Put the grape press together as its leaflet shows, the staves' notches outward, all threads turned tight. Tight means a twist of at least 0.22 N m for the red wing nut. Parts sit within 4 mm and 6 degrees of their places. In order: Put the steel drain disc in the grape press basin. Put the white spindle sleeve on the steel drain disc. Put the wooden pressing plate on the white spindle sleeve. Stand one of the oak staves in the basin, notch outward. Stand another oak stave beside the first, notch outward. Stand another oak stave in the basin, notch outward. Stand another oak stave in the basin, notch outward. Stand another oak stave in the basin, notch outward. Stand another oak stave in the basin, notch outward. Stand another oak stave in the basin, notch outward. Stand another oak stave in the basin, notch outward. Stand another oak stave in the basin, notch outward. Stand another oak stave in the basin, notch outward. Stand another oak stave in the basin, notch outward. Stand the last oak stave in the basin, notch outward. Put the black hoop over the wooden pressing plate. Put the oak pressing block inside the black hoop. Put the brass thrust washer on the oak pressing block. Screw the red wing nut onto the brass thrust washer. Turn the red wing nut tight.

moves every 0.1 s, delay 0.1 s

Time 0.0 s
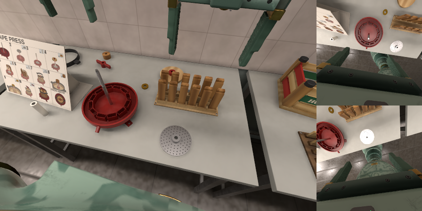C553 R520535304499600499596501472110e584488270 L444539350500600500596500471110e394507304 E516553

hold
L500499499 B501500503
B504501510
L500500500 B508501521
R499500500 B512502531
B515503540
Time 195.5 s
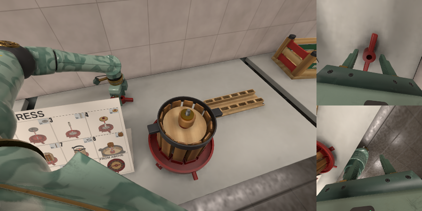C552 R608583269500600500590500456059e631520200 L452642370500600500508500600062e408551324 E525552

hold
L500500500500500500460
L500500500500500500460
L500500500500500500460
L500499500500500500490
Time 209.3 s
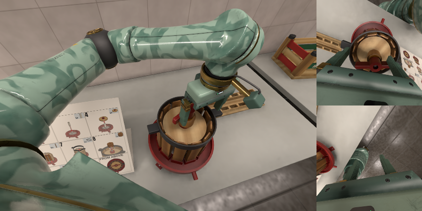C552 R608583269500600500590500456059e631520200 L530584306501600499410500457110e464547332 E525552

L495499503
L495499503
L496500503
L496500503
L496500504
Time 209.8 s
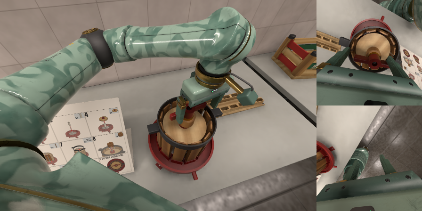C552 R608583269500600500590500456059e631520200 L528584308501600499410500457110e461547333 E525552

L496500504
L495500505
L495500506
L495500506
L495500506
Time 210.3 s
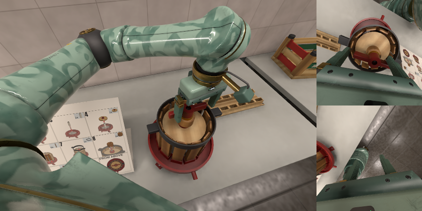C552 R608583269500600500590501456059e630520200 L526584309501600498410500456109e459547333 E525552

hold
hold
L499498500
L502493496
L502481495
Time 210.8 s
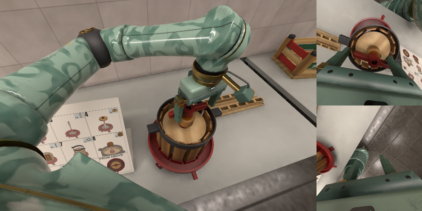C552 R608583269500600500590500456059e631520200 L527583309501600499411500455110e460547333 E525552

L499471497e503476501
L486469505e486477504
L470474513e469482506
L455484521500500500500e453486505
L446492525e440489502
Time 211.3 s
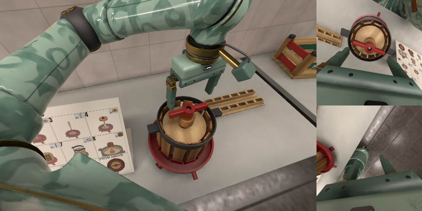C552 R608583269500600500590500456059e630520200 L519570312501600499410501457110e455536335 E525552

L443496525
L444497525
L443497526
L442497527e439497481
L442497526
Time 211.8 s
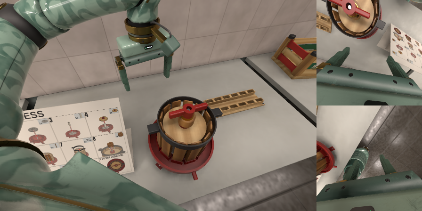C552 R608583269500600500590501456059e631520200 L489568326501600500410501457110e423534332 E525552

L442497526
L443497526
L443497526
L449498523
L456498520
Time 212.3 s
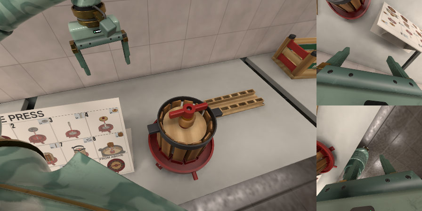C552 R608583269500600500590500456059e631520199 L459566340501600500410500457110e396534318 E525552

L469499514
L482499509
L491499505
L496500502
hold
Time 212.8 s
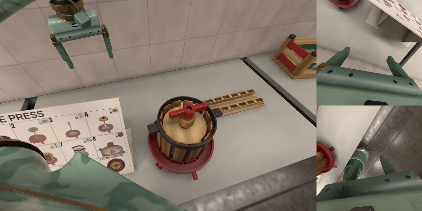C552 R608583269500600500590500456059e631520200 L447566345500600500410500457110e388534311 E525552

hold
hold
hold
hold
hold
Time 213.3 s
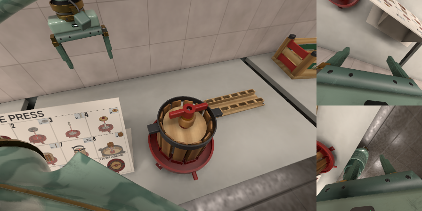C552 R608583269500600500590500456059e631520200 L447566345500600500410500457110e388535311 E525552

hold
hold
hold
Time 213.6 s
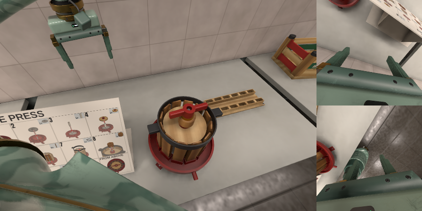C552 R608583269500600500590500456059e631520200 L447566345500600500410500457110e388535311 E525552

hold
hold
hold
hold
L499499500
hold
hold
L500500499
done
